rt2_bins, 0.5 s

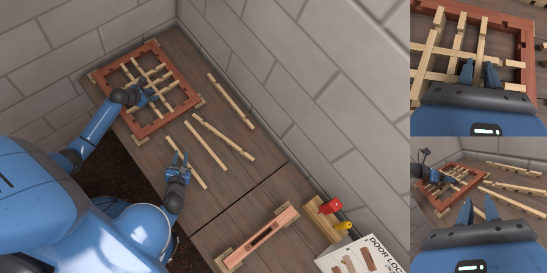R 428 -178 145, 90 24 -37, 26 -97 0, 28. L 674 62 35, 60 -37 -71, -52 -86 0, 28. Base. Camera 46 -312 1482, 35 5 -94, 37 -92 9

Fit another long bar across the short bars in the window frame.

0 173 131 115 122 145 177 179 96 143 178 121 117 137 180 128 128 128
